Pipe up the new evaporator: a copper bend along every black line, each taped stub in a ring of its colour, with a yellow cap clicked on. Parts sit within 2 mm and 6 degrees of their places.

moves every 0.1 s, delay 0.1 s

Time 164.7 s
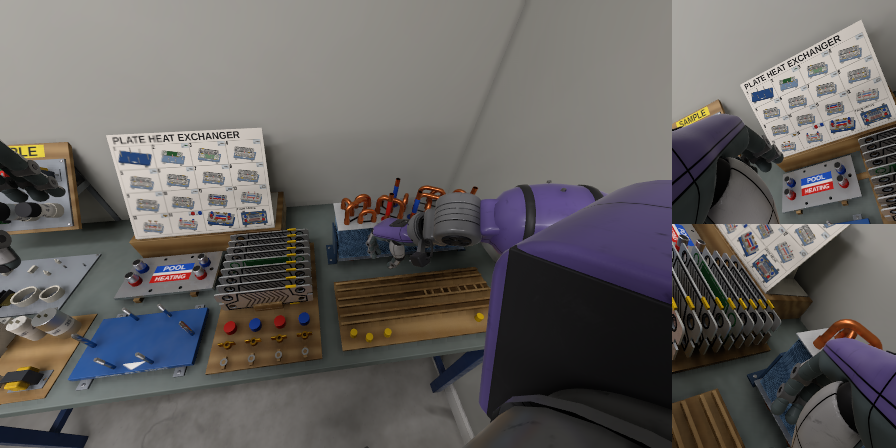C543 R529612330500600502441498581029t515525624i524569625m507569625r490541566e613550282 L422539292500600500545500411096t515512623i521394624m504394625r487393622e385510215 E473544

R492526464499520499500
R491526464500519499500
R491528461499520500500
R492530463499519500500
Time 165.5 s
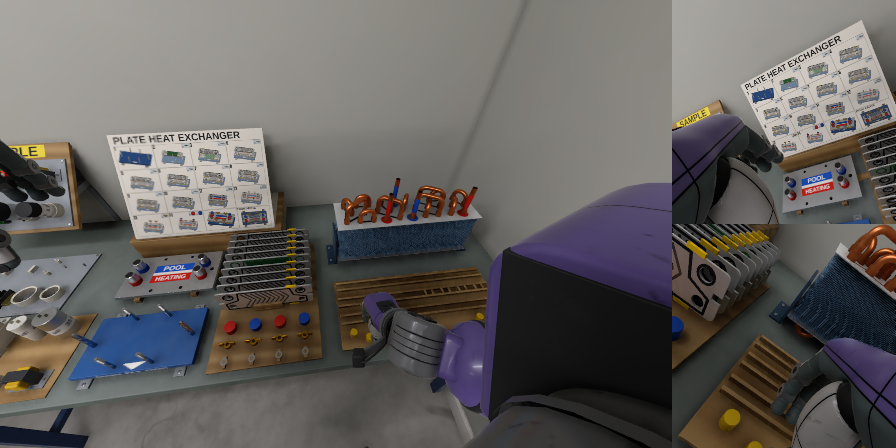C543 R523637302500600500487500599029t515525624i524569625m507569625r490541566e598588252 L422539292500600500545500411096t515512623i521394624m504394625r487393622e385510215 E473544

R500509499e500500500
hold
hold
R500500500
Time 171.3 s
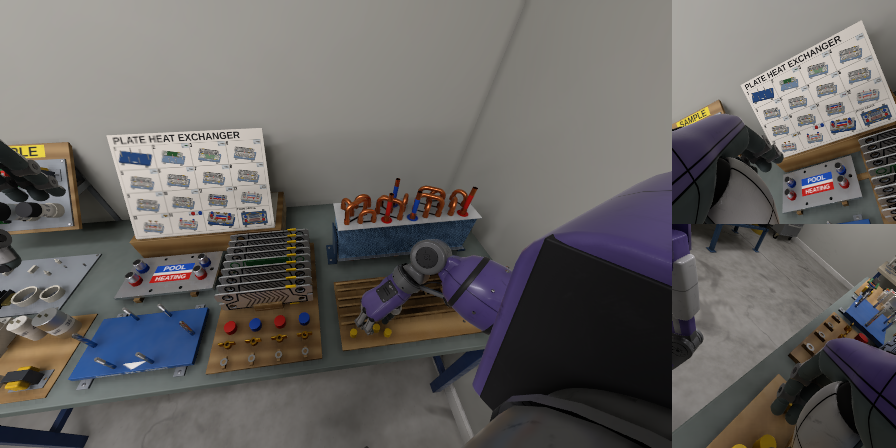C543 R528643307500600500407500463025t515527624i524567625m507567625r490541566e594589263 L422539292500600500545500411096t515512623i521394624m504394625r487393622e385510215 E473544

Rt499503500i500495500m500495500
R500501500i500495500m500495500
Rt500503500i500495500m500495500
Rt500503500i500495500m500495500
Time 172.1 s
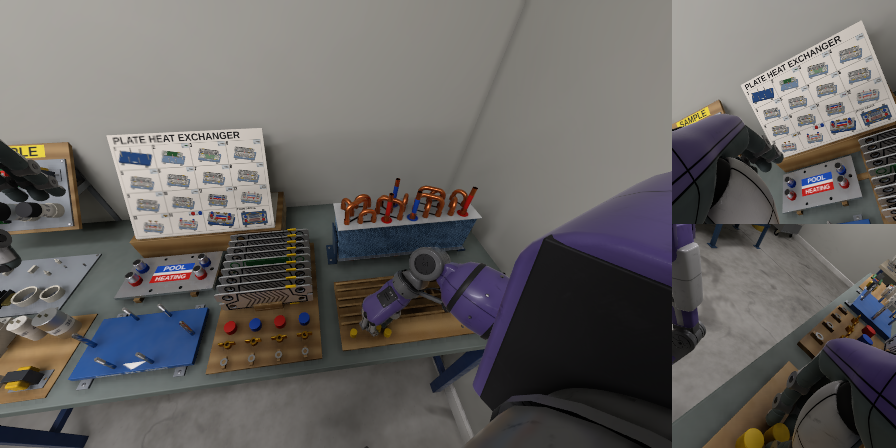C543 R528646308500600501407500463011t515529624i524556626m507556626r490541566e594589263 L422539292500600500545500411096t515512623i521394624m504394625r487393622e385510215 E473544

R500488503t501515496i499497498m499496497r500500497
R501475507500501500500t501515496i499494498m500494497
R503465517500502500500i499493497r500500497
R505461526500503500500t501512497r500500497
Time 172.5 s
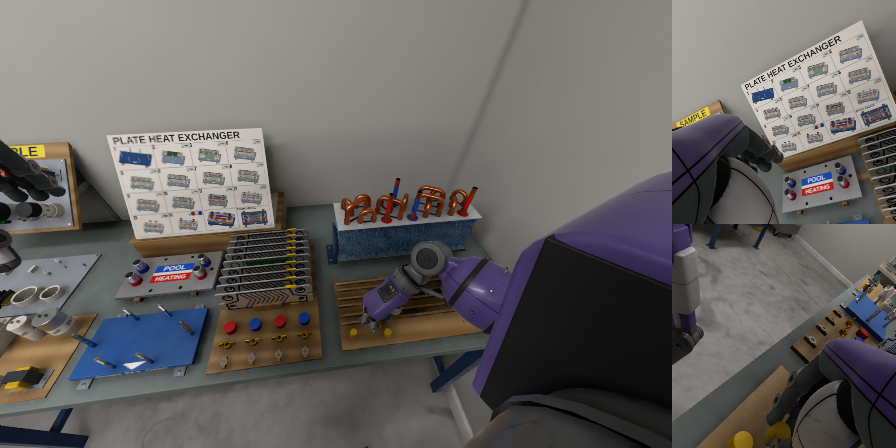C543 R529638310500600501407500463008t515534624i524556625m506557625r490541563e596587266 L422539292500600500545500411096t515512623i521394624m504394625r487393622e385510215 E473544

R506460533500504500500
R506461536499505500500i498494498m499493497r500500497e496491528
R505463536499505500500e494491528
R506462538500506500500r500501497e494488530
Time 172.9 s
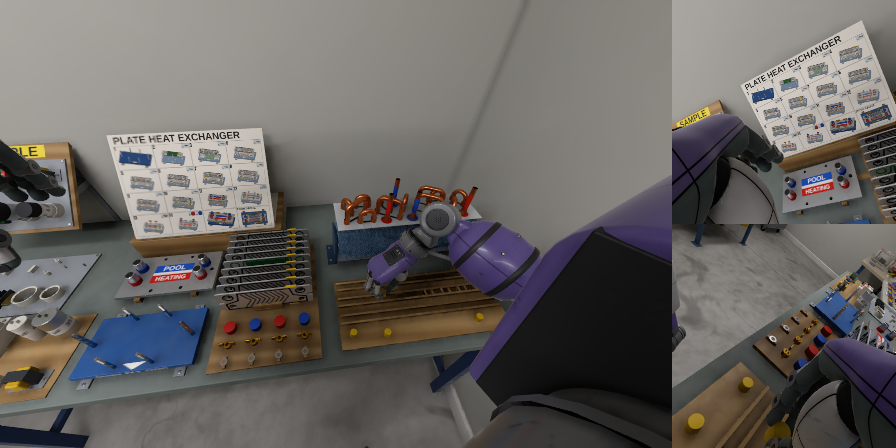C543 R531621324500600500405500469008t515533624i524556625m506556625r490541559e595582278 L422539292500600500545500411096t515512623i521394624m504394625r487393622e385510215 E473544

R506461538500506500500e494486530
R506462536500505500500
R506463536500505499500t500512496m500494498r500501499
R506462538500506500500
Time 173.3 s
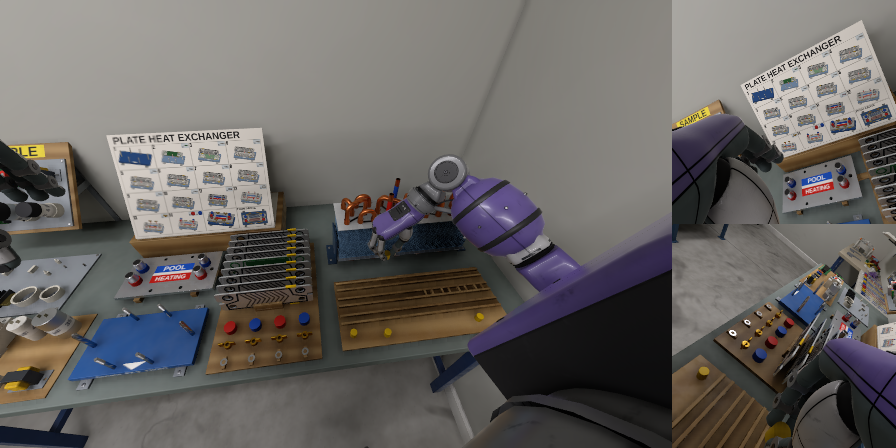C543 R534604340500600500403500477008t515533624i524556625m506556625r490542557e592575291 L422539292500600500545500411096t515512623i521394624m504394625r487393622e385510215 E473544

R506463537500505500500
R506462537500505500500
R505464536500504500500e487475528
R505468534500504500500e489472525
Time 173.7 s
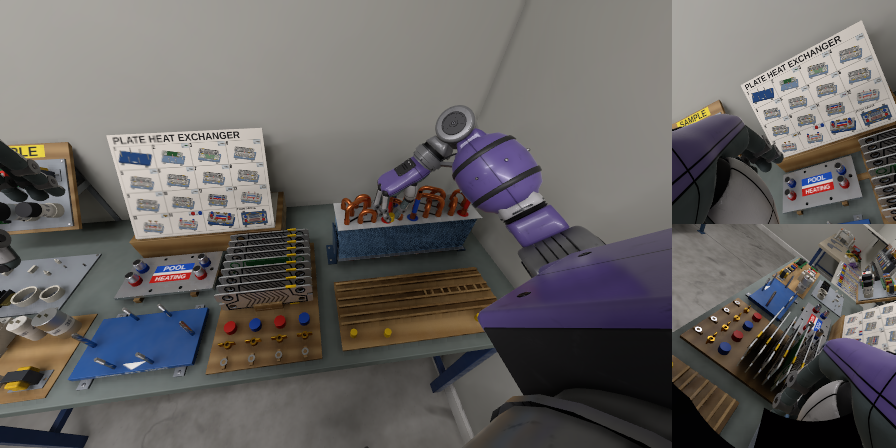C543 R536588357500600500401500485008t515533624i524556625m506556625r490542556e586566304 L422539292500600500545500411096t515512623i521394624m504394625r487393622e385510215 E473544

R504480526
R503491517
R501499508
hold
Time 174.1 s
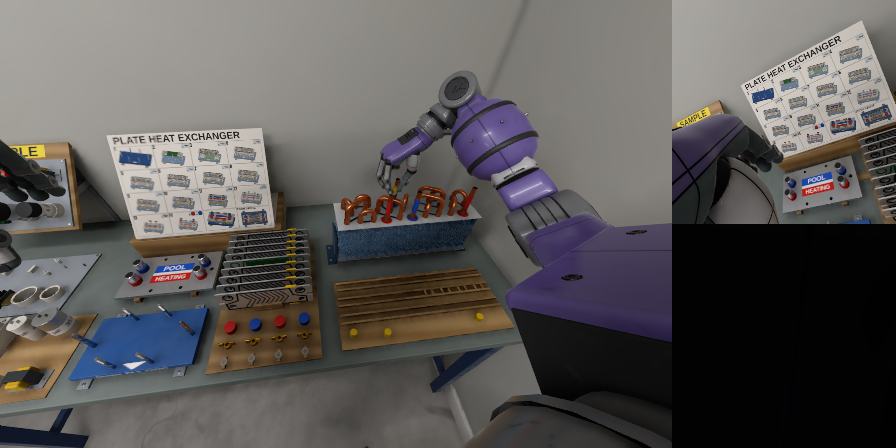C543 R538581366500600499401500488008t515533624i524556625m506556625r490542556e582560310 L422539292500600500545500411096t515512623i521394624m504394625r487393622e385510215 E473544

hold
hold
R500502499502500501500
R500503498504500503500
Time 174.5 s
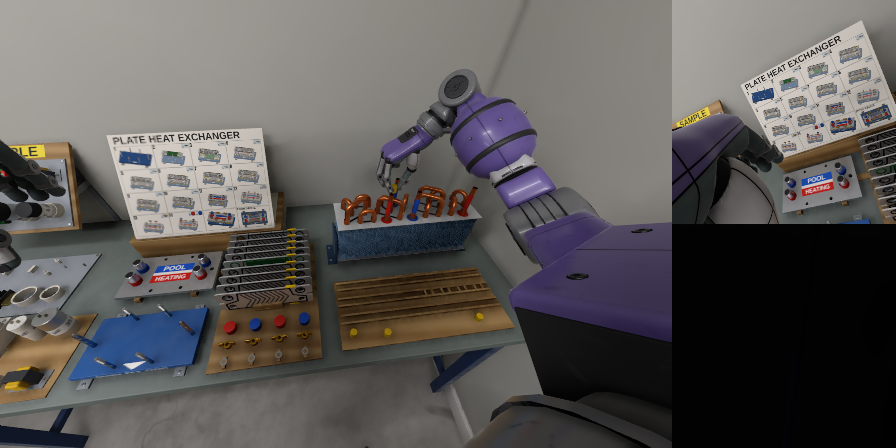C543 R538581367499600501401499488008t515533624i524556625m506556625r490542556e583560309 L422539292500600500545500411096t515512623i521394624m504394625r487393622e385510215 E473544

R500504498504500504500
R500504499
R500505500
R500505501t499512496r499501499
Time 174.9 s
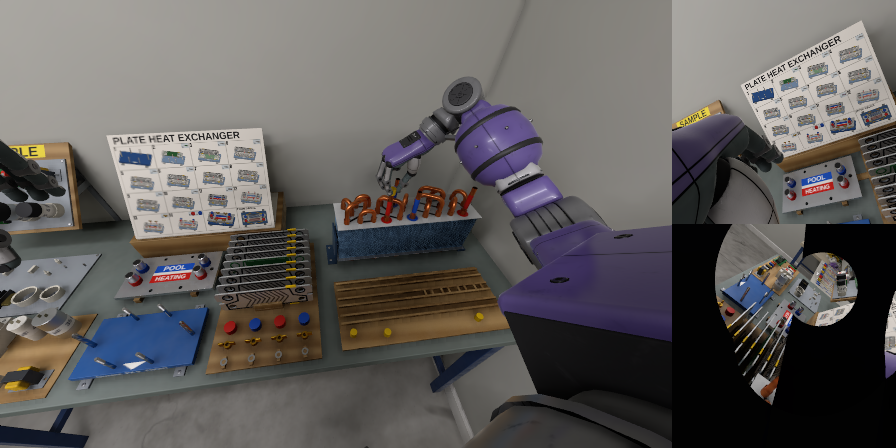C543 R538583366496600504401496488008t515533624i524556625m506556625r490542556e585562307 L422539292500600500545500411096t515512623i521394624m504394625r487393622e385510215 E473544

R500506500
R500506500
R500506500
R500505500
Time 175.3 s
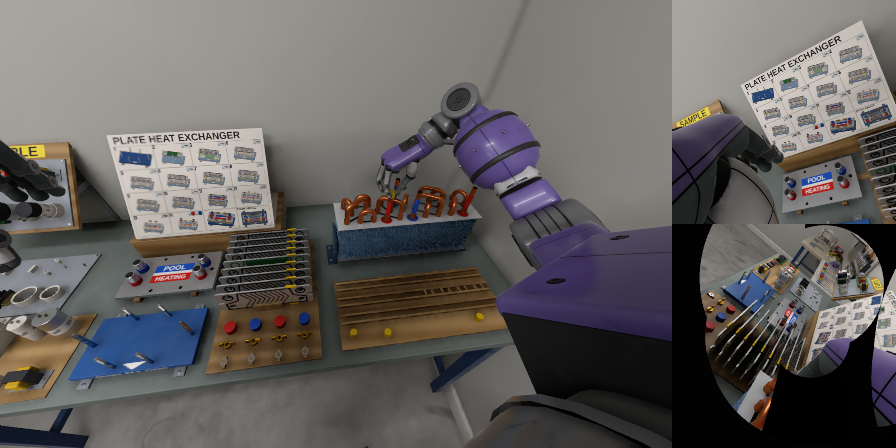C543 R538585366496600504401496488008t514533624i524556625m506557625r489543556e585563307 L422539292500600500545500411096t515512623i521394624m504394625r487393622e385510215 E473544

R500504500
hold
hold
Rt501509497i499495498m500495497
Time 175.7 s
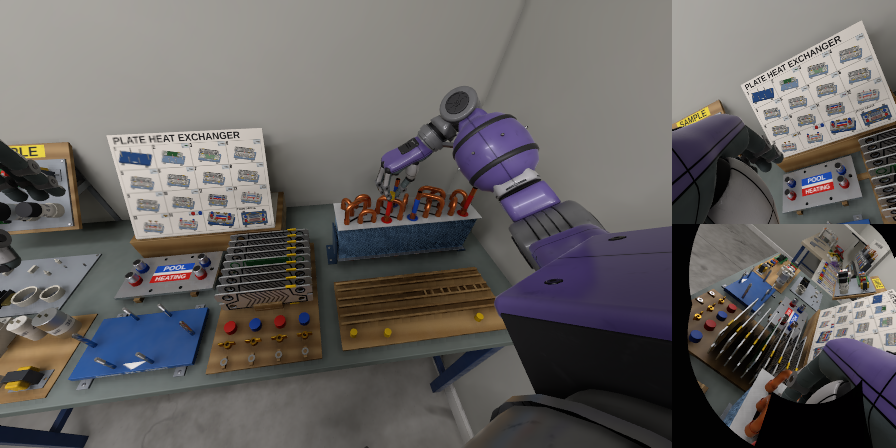C543 R538586366496600504401496488008t514534624i524556625m506557625r489543556e585563306 L422539292500600500545500411096t515512623i521394624m504394625r487393622e385510215 E473544

Rt500503499i500498499m500498499
Rt500499500i500501500m500501500
Rt500499500i500502500m500502500
Rt500499500i500502500m500502500
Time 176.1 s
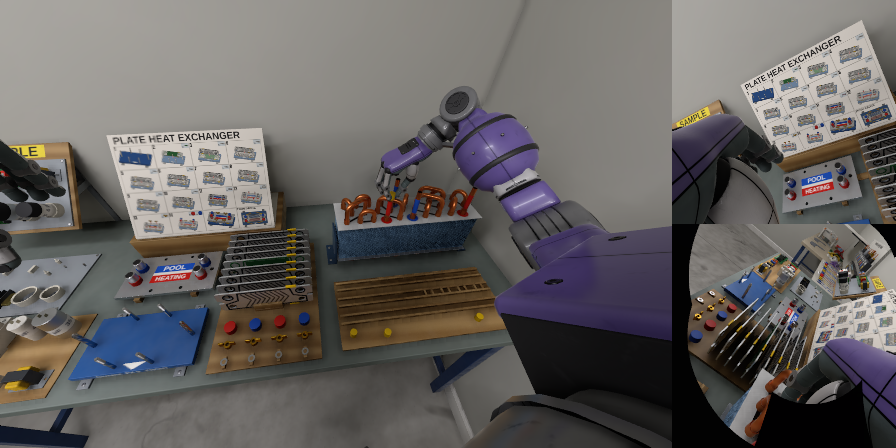C543 R538586366496600504401496488011t514531624i524557625m506558625r489543556e585563306 L422539292500600500545500411096t515512623i521394624m504394625r487393622e385510215 E473544

Rt500498500i500503500m500502500
Rt500495500i500508500m500507500r500499502
Rt501492500i500510500m500510500r500499505
Rt501495500
Rr501499505
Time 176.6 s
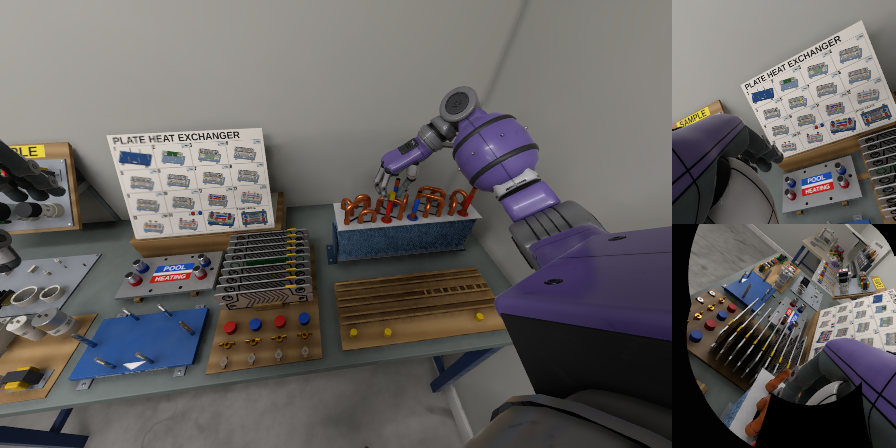C543 R538586366496600504401496488026t514525624i524566625m506567625r489542559e585563306 L422539292500600500545500411096t515512623i521394624m504394625r487393622e385510215 E473544

Rr501499505
hold
R499500498r500499503
R497501491
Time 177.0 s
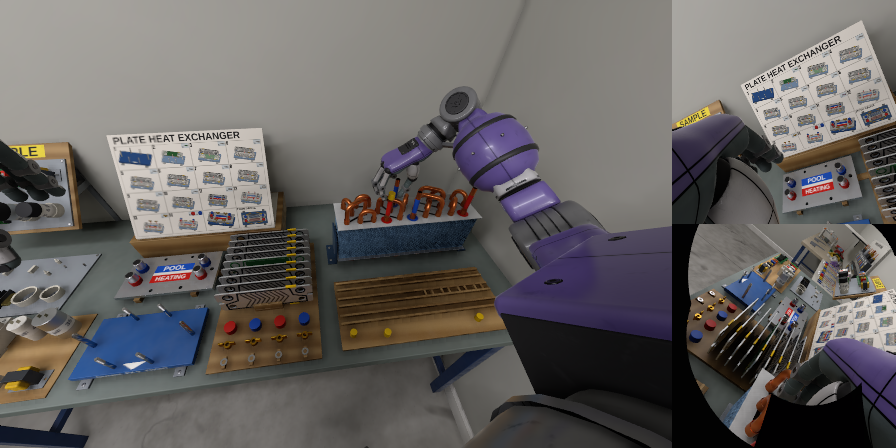C543 R538586366496600504401496488029t514524624i524568625m506569625r490541564e585563306 L422539292500600500545500411096t515512623i521394624m504394625r487393622e385510215 E473544

R494505482500501500500
R490515472500502500500
R486525465499503500500
R484529462499505499500
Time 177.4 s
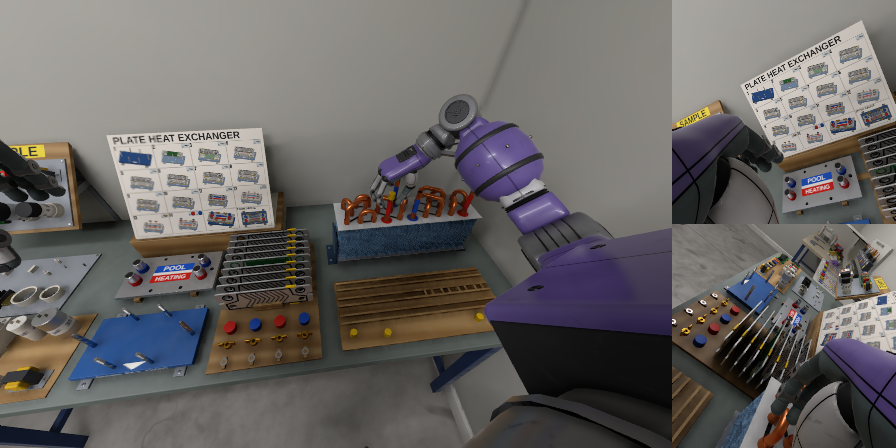C543 R534591357496600504401497490029t514524624i524568625m506569625r490540566e591569298 L422539292500600500545500411096t515512623i521394624m504394625r487393622e385510215 E473544

R484530461499505499500
R484531460499505500500
R485531461499505500500
R485531462499505499500
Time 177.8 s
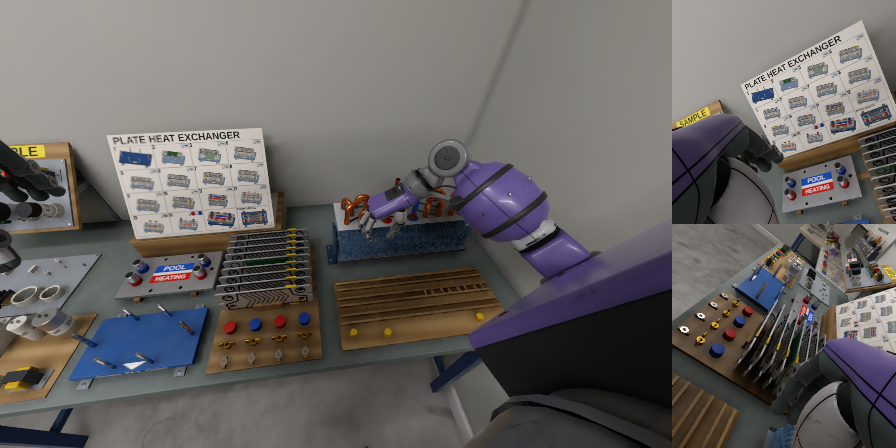C543 R527604340498600503400498497029t514524624i524568625m506569625r490540566e596576285 L422539292500600500545500411096t515512623i521394624m504394625r487393622e385510215 E473544

R484531461498506499500
R484530462498505500500
R485530462499505500500
R485531462499505499500
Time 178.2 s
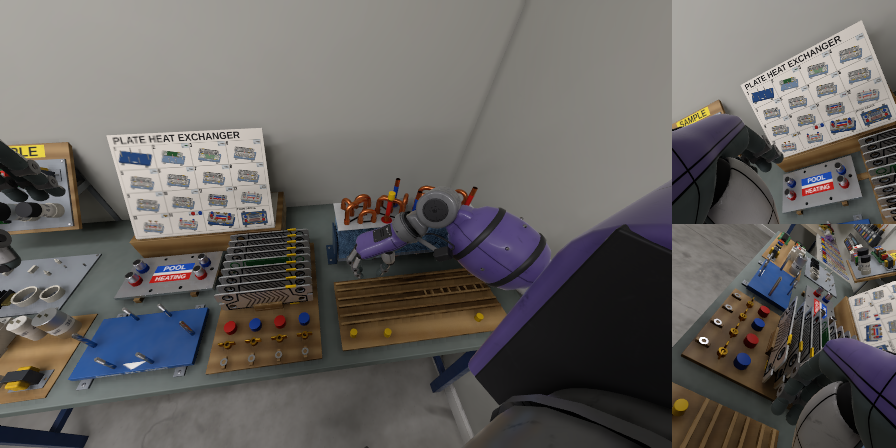C543 R521618323499600502400499506029t514524624i524568625m506569625r490540566e598583273 L422539292500600500545500411096t515512623i521394624m504394625r487393622e385510215 E473544

R485532463499505499500
R486533467499504500500e493516469
R489534472499503500500e491515471
R494529483500502500500
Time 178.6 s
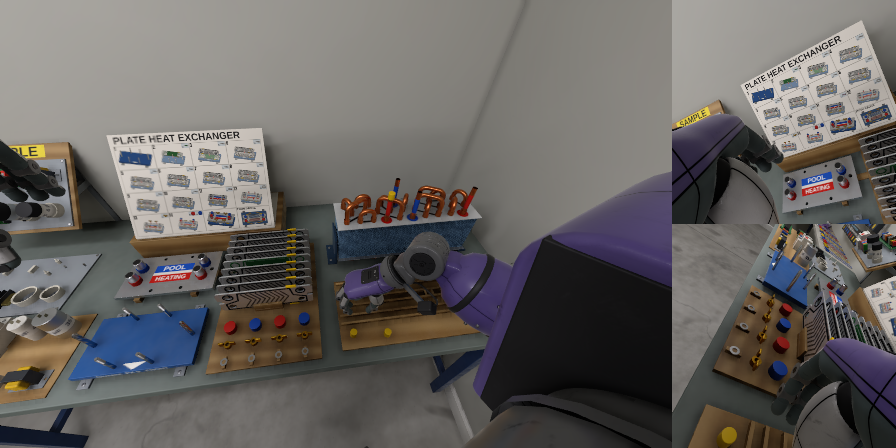C543 R514632308500600500401500513029t514524624i524568625m506569625r490540566e595589260 L422539292500600500545500411096t515512623i521394624m504394625r487393622e385510215 E473544

R498521493
R499512498
R500505500
hold
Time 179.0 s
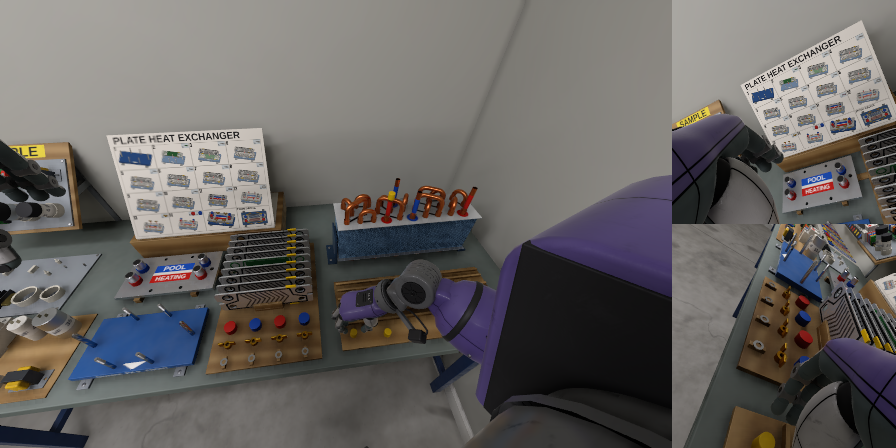C543 R513640305500600500401500514029t514524624i524568625m506569625r490540566e594591257 L422539292500600500545500411096t515512623i521394624m504394625r487393622e385510215 E473544

hold
R501510499500500499500t501502501i500499501m501497500
R502520499t501504501i500497501m501495500
R501516499t501504500i500496500m500495500
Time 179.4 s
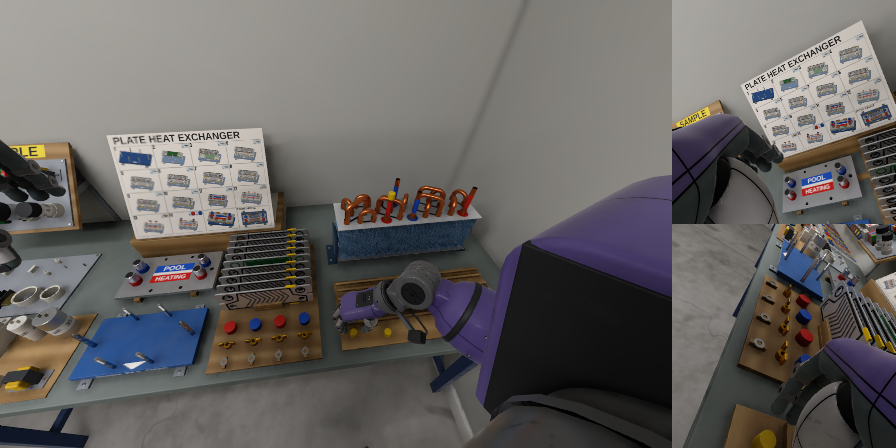C543 R514643305501600500401501514028t515525624i524568626m506568625r490540566e593591256 L422539292500600500545500411096t515512623i521394624m504394625r487393622e385510215 E473544

R500507500t500506500i500494500m500495500
Rt500505500i500494500m500495500
Rt500504500i500494500m500495500
Rt500505500i500494500m500495500
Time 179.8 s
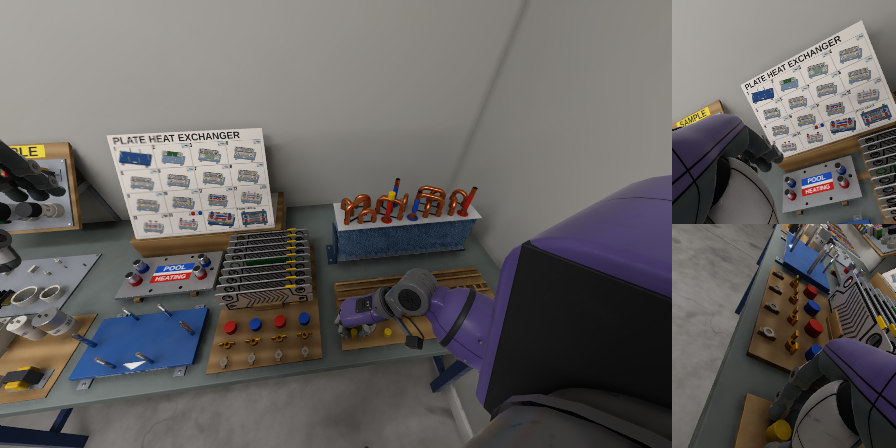C543 R514646304501600500401501514015t515531625i524561626m506561625r490540566e593591256 L422539292500600500545500411096t515512623i521394624m504394625r487393622e385510215 E473544

Rt500505500i500494500m500494500
Rt500501499i500497499m500499499
Rt500507497i499497498m500497498
R501498500t501513496i498496498m499495497r500500497
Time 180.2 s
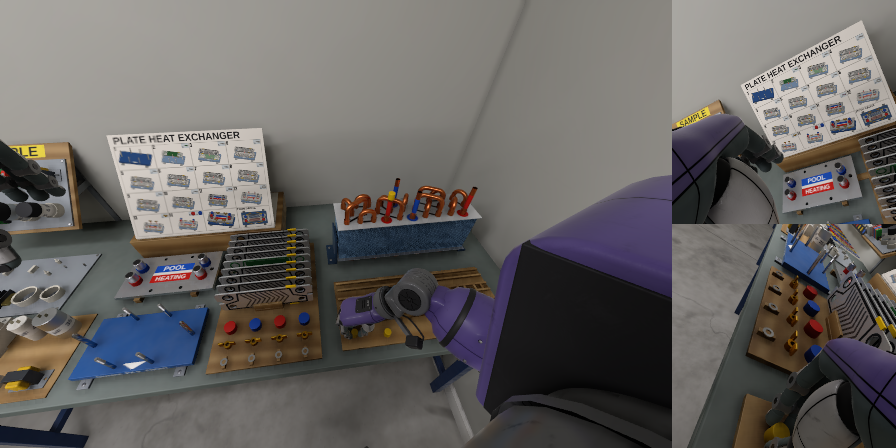C543 R514646305501600500401501514011t515531625i524557626m507558626r490540566e593591256 L422539292500600500545500411096t515512623i521394624m504394625r487393622e385510215 E473544

R501486500t501514495i498495498
R501472502t501511497i499496499r500500497
R504461508i499495498r500500497e507492512
R508454517e508490519
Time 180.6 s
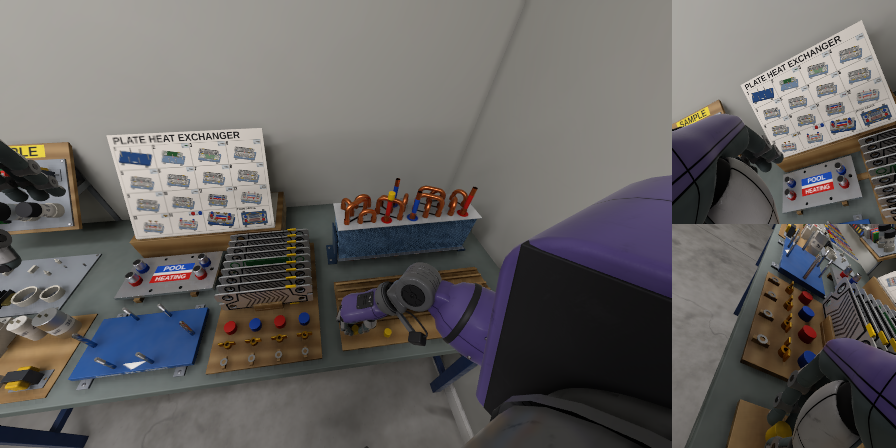C543 R514637305501600500401501514009t515534624i524558625m506559625r490540562e595589259 L422539292500600500545500411096t515512623i521394624m504394625r487393622e385510215 E473544

R511454525t501511497i499494498m500494497r500500497
R515456531t501512496m500493497r500501497
R517459534500500501500t501511497
R518461536t501510498i499496499m500495498r500501498
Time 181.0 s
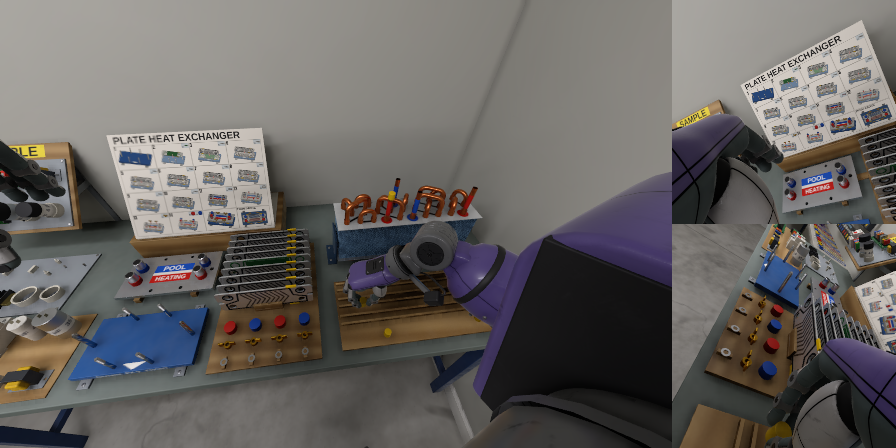C543 R520618316501600501401501514009t515534624i524557625m506558625r490541558e599582270 L422539292500600500545500411096t515512623i521394624m504394625r487393622e385510215 E473544

R518461536r500501498
R518462536t501510497
R518462537r500501499
R518463536e497482527
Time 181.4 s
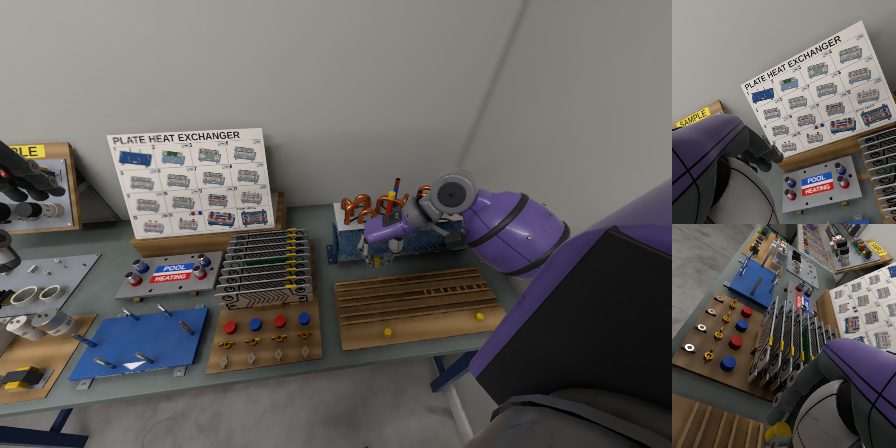C543 R528601332500600501401500514009t515534624i524557626m506559625r490542556e601573283 L422539292500600500545500411096t515512623i521394624m504394625r487393622e385510215 E473544

R518462537t500512496i499494498m500493497
R517464538499500500500t501513496
R517469541i499493497
R517475545t501514496m499492497
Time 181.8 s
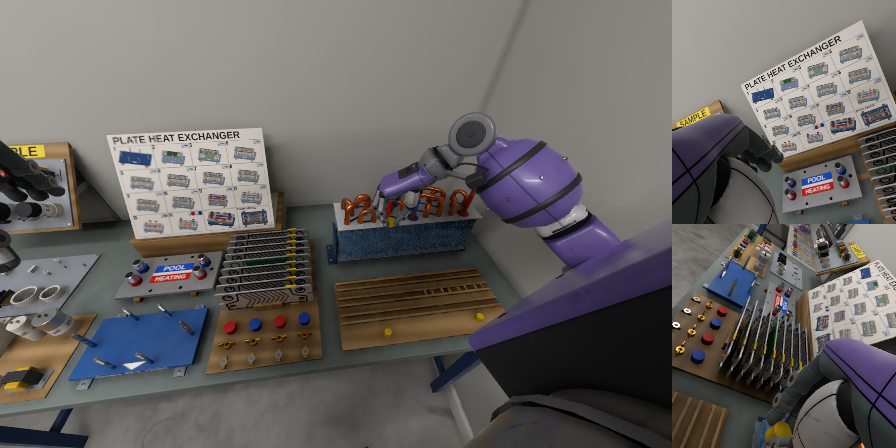C543 R535585348499600499401500514009t515534624i524557625m506559625r490543556e598564295 L422539292500600500545500411096t515512623i521394624m504394625r487393622e385510215 E473544

R516482550
R513490552501500501500
R512496553
R510502549
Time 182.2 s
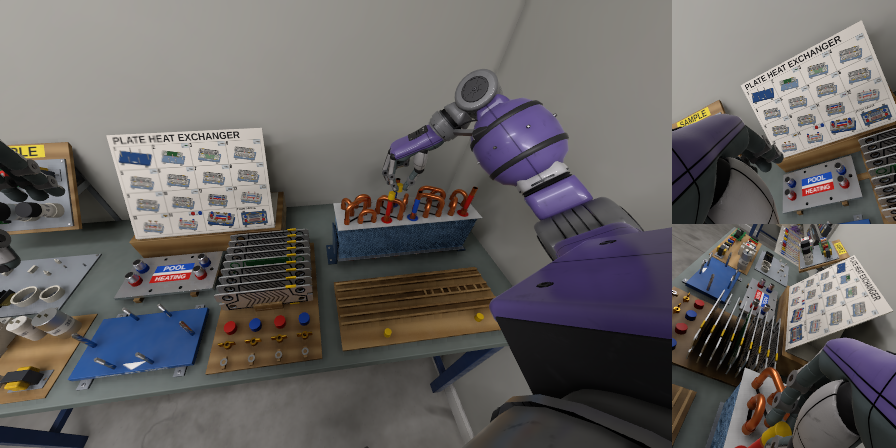C543 R542578370498600499401498514008t515534624i524556625m506558626r490543556e586557309 L422539292500600500545500411096t515512623i521394624m504394625r487393622e385510215 E473544

R507507536
R504510522
R502507510
R500503503t500511496i498495499m500493497
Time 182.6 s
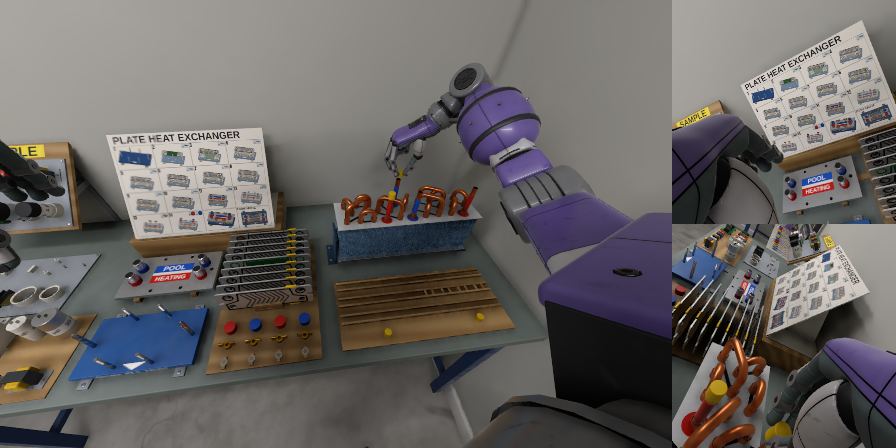C543 R545581384498600499401498514008t515534624i524556625m506558626r490543556e578553315 L422539292500600500545500411096t515512623i521394624m504394625r487393622e385510215 E473544

Rt500509497i499497499m500494497
Ri499496499
hold
R501502499502500502500m500495497
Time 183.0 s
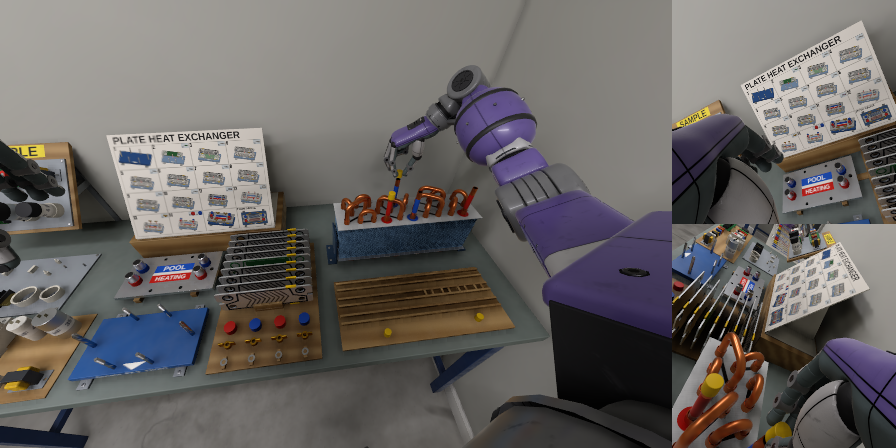C543 R545581384499600500401499514009t515533624i524557625m506558625r490543556e578553315 L422539292500600500545500411096t515512623i521394624m504394625r487393622e385510215 E473544

R502503498503500504500
R502504499502500504500
R501504500
R499505500
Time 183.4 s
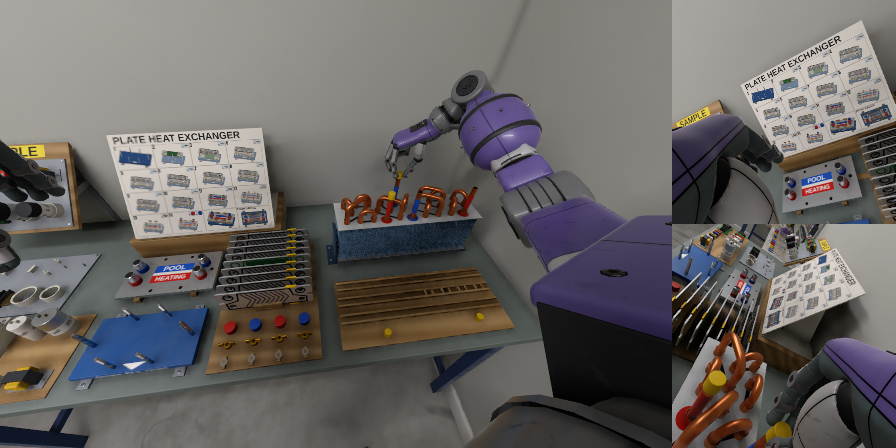C543 R545582384494600503401494514009t515534624i524557625m506559625r490543556e580555313 L422539292500600500545500411096t515512623i521394624m504394625r487393622e385510215 E473544

R499506500
R500506500
R500505500
R500505500
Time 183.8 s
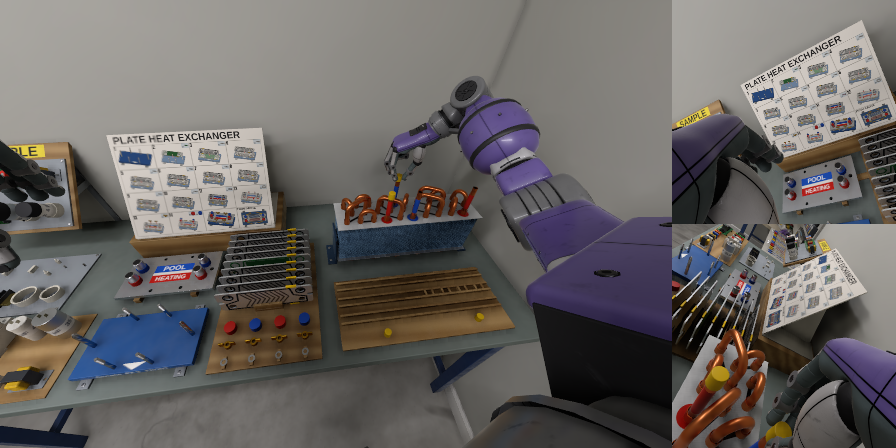C543 R545584384494600503401494514009t515534624i524557625m506559625r490543556e580556313 L422539292500600500545500411096t515512623i521394624m504394625r487393622e385510215 E473544

R500505500
hold
hold
hold
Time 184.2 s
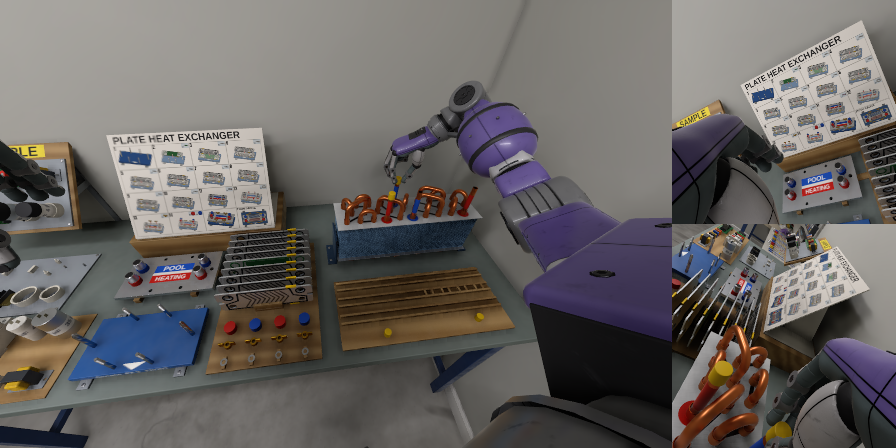C543 R545586384494600503401494514009t515534624i524557625m506559625r490543556e580557312 L422539292500600500545500411096t515512623i521394624m504394625r487393622e385510215 E473544

Rt500505499i499498499m500497499
Rt500501500i500499500m500499500
Rt500499500i500501500m500501500
R500501500t500499500i500502500m500502500
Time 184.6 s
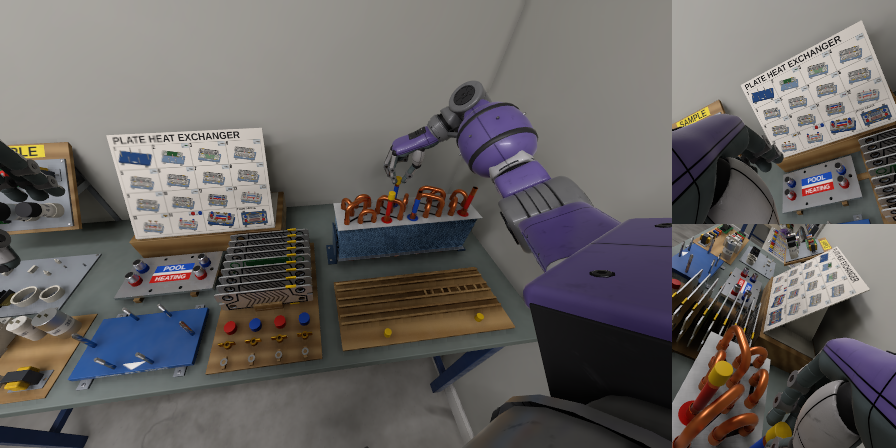C543 R545586384494600503401494514011t515532625i524557626m506559625r490543556e580557312 L422539292500600500545500411096t515512623i521394624m504394625r487393622e385510215 E473544

Rt500498500i500503500m500502500
Rt500497500i500503500m500503500
Rt500492500i500510500m500508500r500499504
Rt500494500r500498506
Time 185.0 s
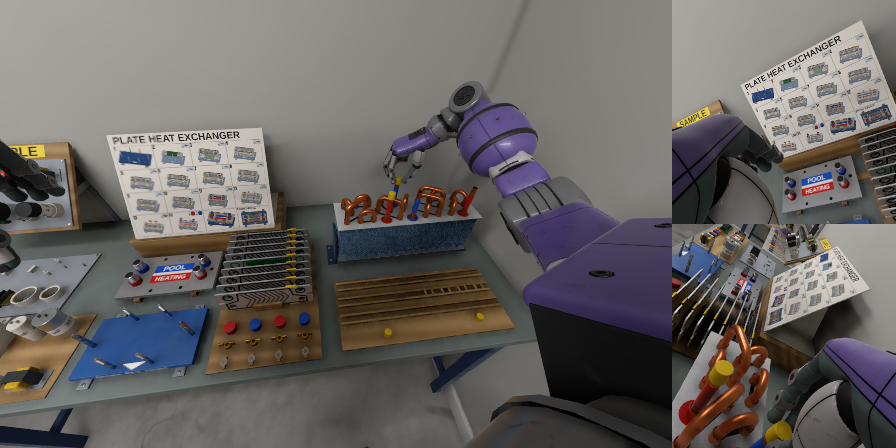C543 R545586384494600503401494514017t514530625i524561626m506562625r490543556e580557312 L422539292500600500545500411096t515512623i521394624m504394625r487393622e385510215 E473544

Rr500498507
Rr500499505
Rt501500500r500499504
hold
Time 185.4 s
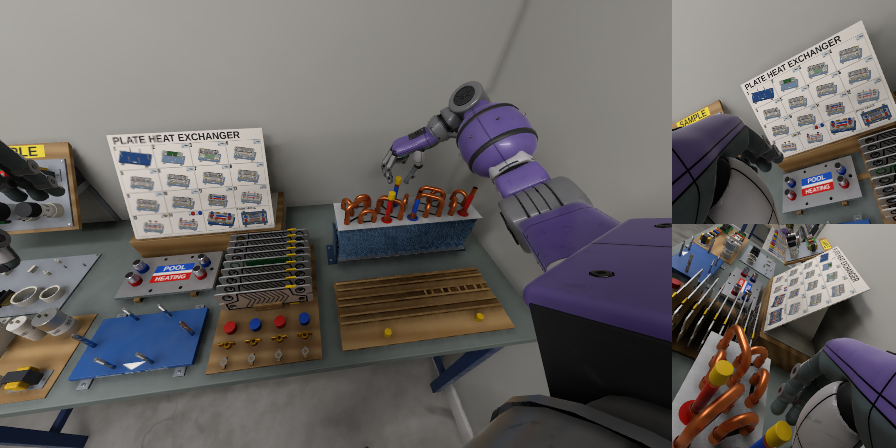C543 R545586384494600503401494514029t514525625i524569626m506569625r490540564e580557312 L422539292500600500545500411096t515512623i521394624m504394625r487393622e385510215 E473544

hold
hold
R500494496500501500500
R501483491500502500500
